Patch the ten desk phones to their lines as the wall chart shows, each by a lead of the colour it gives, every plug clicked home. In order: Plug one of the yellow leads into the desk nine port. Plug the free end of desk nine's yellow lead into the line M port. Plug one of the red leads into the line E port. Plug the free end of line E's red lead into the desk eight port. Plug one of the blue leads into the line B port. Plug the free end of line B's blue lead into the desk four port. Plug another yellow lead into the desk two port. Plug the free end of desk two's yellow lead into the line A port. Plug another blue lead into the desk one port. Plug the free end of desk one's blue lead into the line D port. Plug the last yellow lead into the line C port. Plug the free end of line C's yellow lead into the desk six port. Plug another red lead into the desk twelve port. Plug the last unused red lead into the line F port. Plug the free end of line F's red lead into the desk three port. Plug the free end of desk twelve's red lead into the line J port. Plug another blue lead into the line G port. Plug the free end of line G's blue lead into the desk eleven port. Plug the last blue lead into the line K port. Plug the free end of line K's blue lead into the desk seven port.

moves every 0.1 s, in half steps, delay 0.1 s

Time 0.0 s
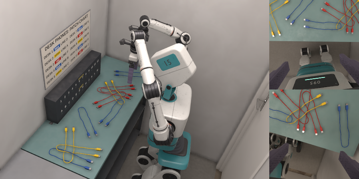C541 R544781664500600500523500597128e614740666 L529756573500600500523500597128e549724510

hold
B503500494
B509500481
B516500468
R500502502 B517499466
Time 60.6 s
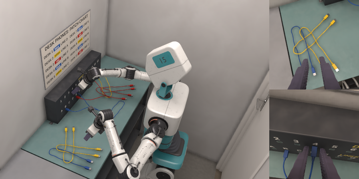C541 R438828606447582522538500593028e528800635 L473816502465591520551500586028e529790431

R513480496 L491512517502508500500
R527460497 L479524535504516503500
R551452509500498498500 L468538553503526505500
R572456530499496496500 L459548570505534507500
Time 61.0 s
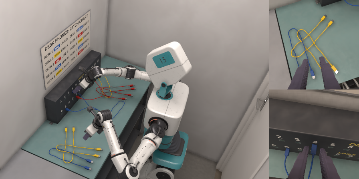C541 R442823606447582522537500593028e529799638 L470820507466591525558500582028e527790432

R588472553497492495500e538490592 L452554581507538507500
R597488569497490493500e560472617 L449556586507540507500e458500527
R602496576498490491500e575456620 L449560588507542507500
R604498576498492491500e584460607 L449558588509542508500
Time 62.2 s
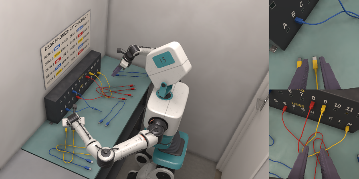C541 R507815651455589508518500598028e589792690 L444852553489582556598499519028e500798458

R590496565499492492500 L500500500500500502500
R573498554499494494500
R554498540499496496500
R536498527501496496500
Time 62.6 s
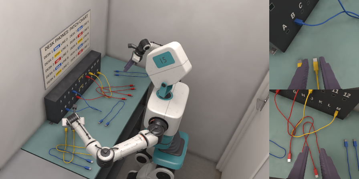C541 R525814664458591505512500599028e610793691 L444852553489582556598500519028e500798457

R518500513
hold
hold
R500500500
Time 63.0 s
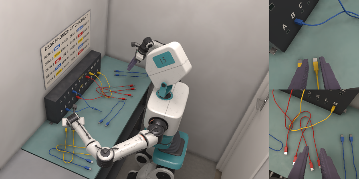C541 R528814667459591505511500599028e613793691 L444852553489582556598500519028e500798457

L500502500
L500518498500502500500
L503536496
L503542496500502498500
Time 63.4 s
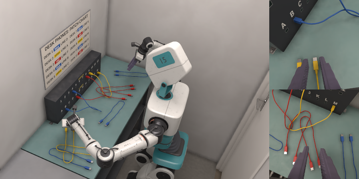C541 R528814667459591505511500599028e613793691 L444855553489582556598500518028e500798457

L503540496
L500530498
L500520500
L500510500
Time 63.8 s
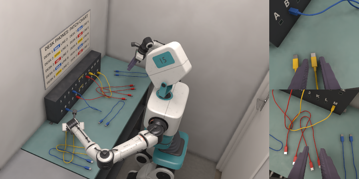C541 R528814667459591505511500599028e613793691 L444863552490582557598499518028e500802457

hold
hold
L500500500500500500472
hold
hold
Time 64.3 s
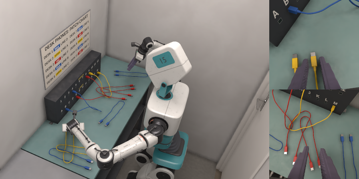C541 R528814667459591505511500599028e613793691 L444863552490582557598500518025e500802457

hold
hold
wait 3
L500478500
L499456504500496500500
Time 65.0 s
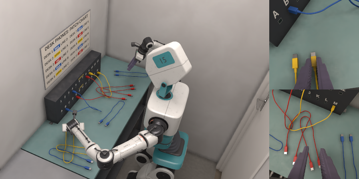C541 R528814667459591505511500599028e613793691 L444863552490582557598499518013e500802457

L498436520500482502500e495466503
L495430536498468502500e490458510
L495432550498452502500e483458527
L493440560500442500500e478454541
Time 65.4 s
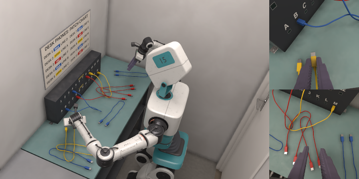C541 R528814666459591505511499599028e613793691 L443851556482582554595501531013e499796458

L493440562500436500500e473452558
Re504496499 L495442562500436500500
L495442562500436502500
L491446557500438502500
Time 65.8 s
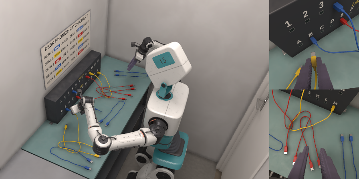C541 R528814667459591505511500599028e613792691 L442836571457582537567502574013e492783477

L480460551500450500500
L465474544500464500500
L462488532500482500500
L470498519
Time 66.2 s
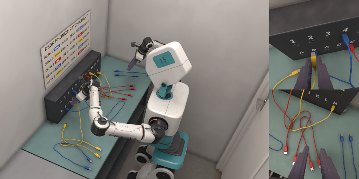C541 R528814667459591505511499599028e613792691 L437828582447583520539503592013e489778496

L482502507
hold
hold
hold
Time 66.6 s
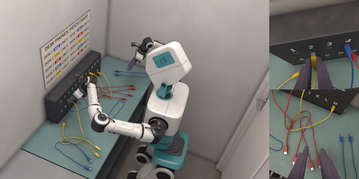C541 R528814667459591505511499599028e613792691 L433828583447582520539503592013e489779498

hold
hold
hold
L498500500
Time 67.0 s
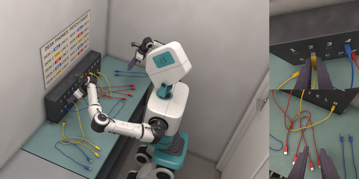C541 R528814667459591505511500599028e613792691 L434828583447582520539502592013e489779497

L496502499
L494502501
L491500504
L489500504
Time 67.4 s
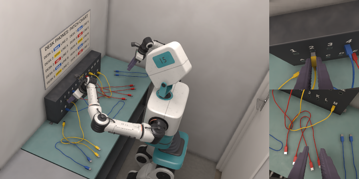C541 R528814667459591505511500599028e613792691 L433828583447582520539502592013e489779498

L489500504
L489502504
L487502506
L484502507
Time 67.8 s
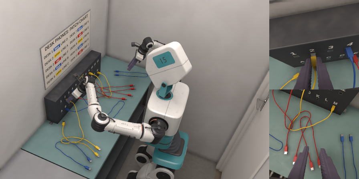C541 R528814666459591505511499599028e613792691 L431828584447583520539502592013e489779499

L484502507
L480502507502500502500
L478502508
L478502508
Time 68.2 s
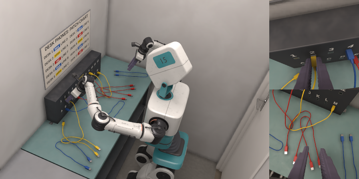C541 R528814666459591505511499599028e613792691 L429828585448583520539502592013e489780501

L478502508
hold
hold
L489502504503500507510
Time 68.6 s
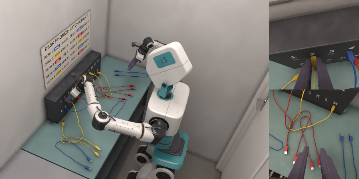C541 R529814666459591505511499599028e613792691 L429828585449584519538503592013e489780502

L498502500503500507515
L500502498
L500500500
hold
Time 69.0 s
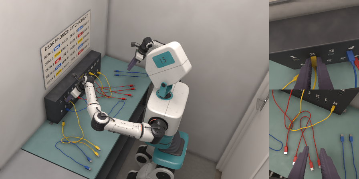C541 R528814667459591505511500599028e613792691 L429829585447582520538503592028e489780501

L502496500
L511480496e503484494
L518460489500504500500e508472481
L517456477500522500500
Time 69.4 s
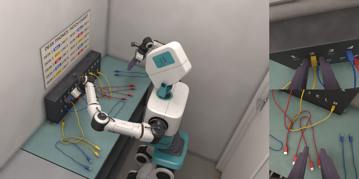C541 R528814667459591505511500599028e613792691 L430827585446582520538503592028e489778500

L507464465500544498500
L492482458502560498500
L479502458502568498500
L475528457500570498500
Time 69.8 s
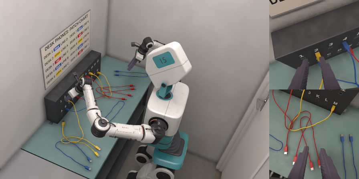C541 R528814666459591505511500599028e613793691 L431819576457582538568502573028e491781483

L479552458500568498500
L483584462502556500500
L485606469502544500500e500556488
L490604476500536500500
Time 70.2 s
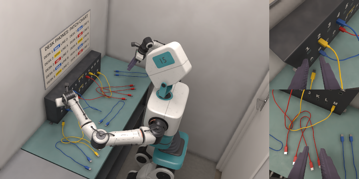C541 R528814667459591505511500599028e613793691 L427834568480582554594500535028e491794478

L493584480500528502500
L495562485500520502500
L496540489500514500500
L499522496
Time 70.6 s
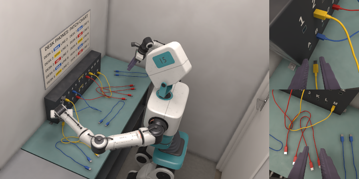C541 R528814667459591505511500599028e613793691 L425849564490582557599500517028e490800479

hold
hold
hold
L498504498499502494500
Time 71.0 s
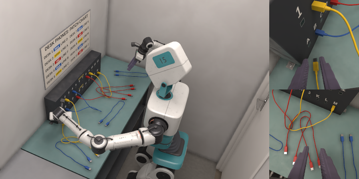C541 R528814667459591505511500599028e613792691 L425852563492582557599500514028e490802480

L496508497501504484500
L494512499502504478500
L494514499502504476500
L496514499502504476500
